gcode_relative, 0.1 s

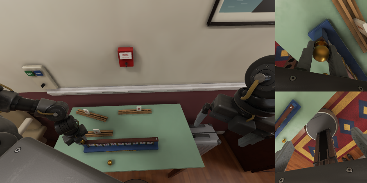R 362 -151 494, 0 0 -100, -18 -98 0, 110. L 263 438 123, 0 0 -100, 89 -46 0, 27. Head 20 45. Camera 146 28 813, 66 24 -71, 34 -94 0

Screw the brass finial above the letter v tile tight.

T2 G91 G1 X-0.2 Y-0.2 Z0.0 A0.0 B0.1 C0.3 S46.1
